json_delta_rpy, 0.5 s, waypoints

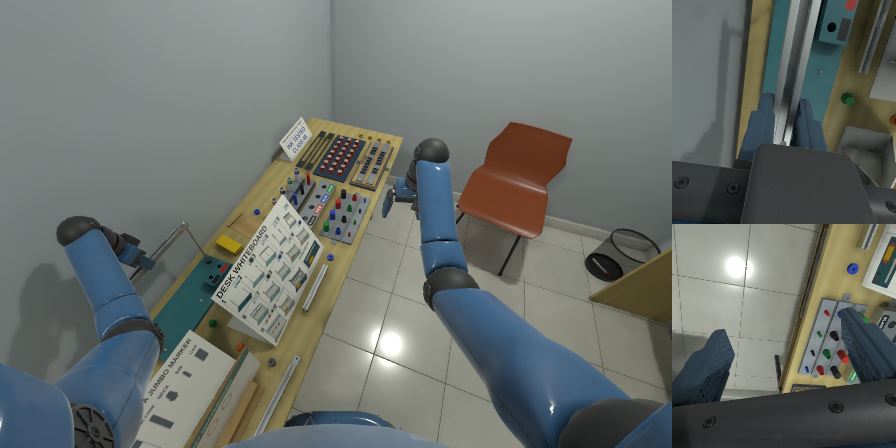R 659 -196 352, 4 12 -99, -2 99 12, 94. L 541 561 264, 22 -7 -97, -37 -93 -2, 20. Base. Head 0 52. Camera 106 1 997, 62 0 -78, 0 -100 0

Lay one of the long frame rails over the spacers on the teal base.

{"right": {"position": {"x": -0.2, "y": 0.0, "z": -119.7}}, "left": {"position": {"x": -1.1, "y": 1.5, "z": -139.2}, "rotation": {"roll": -1.3, "pitch": -0.4, "yaw": 0.0}, "grip": 0.10}, "base": {"forward": 0.0, "left": -0.1, "turn_left": 0.0}, "head": {"pan": 0.1, "tilt": 0.1}}
